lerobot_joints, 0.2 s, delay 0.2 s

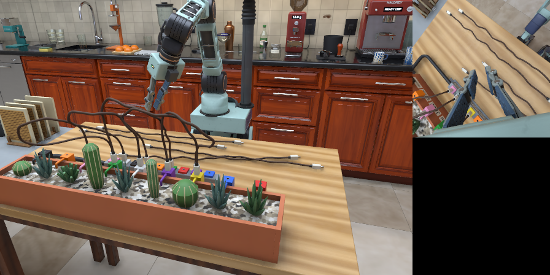R joints 0 23 5 78 -27 91 -48, 510 -87 181, -14 -44 -89, -83 54 -14, 23. Torso joints 185. Base. Camera 1403 370 508, -87 -26 -42, -28 96 -2
{"j1.pos": -0.3, "j2.pos": 22.5, "j3.pos": 5.3, "j4.pos": 78.0, "j5.pos": -27.4, "j6.pos": 90.9, "j7.pos": -47.6, "grip.pos": 17, "t1.pos": 184.6, "forward.pos": 0.0, "left.pos": 0.0, "turn_left.pos": 0.0}

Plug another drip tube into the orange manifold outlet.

{"j1.pos": -5.9, "j2.pos": 24.3, "j3.pos": 6.3, "j4.pos": 91.3, "j5.pos": -41.7, "j6.pos": 84.5, "j7.pos": -51.5, "grip.pos": 16, "t1.pos": 184.6, "forward.pos": -0.1, "left.pos": -0.1, "turn_left.pos": 0.0}
